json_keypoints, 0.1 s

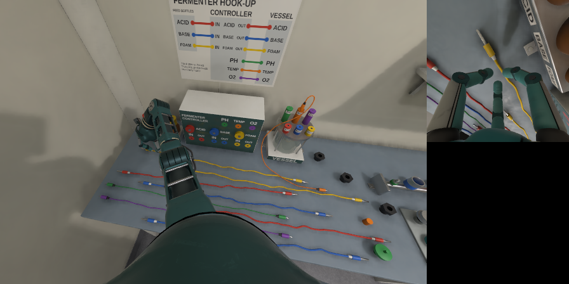R 577 286 48, -2 5 -100, 29 -96 -5, 21, tips 0 -19 152, 17 10 153, -16 9 153. Base. Camera 105 -1 695, 61 -1 -79, -1 -100 0
{"arm": {"points": [578.9, 280.1, 167.6, 571.1, 305.8, 48.9, 582.8, 266.6, 46.7], "thumb": [0.0, -19.0, 152.3], "index": [16.6, 9.6, 152.8], "middle": [-15.7, 9.1, 152.8]}, "base": [0.0, 0.0, 0.000]}

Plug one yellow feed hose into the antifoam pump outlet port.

{"arm": {"points": [579.0, 281.2, 146.5, 570.8, 306.7, 27.7, 583.1, 267.8, 25.6], "thumb": [0.0, -18.6, 153.1], "index": [16.4, 9.9, 152.9], "middle": [-16.1, 9.1, 152.9]}}
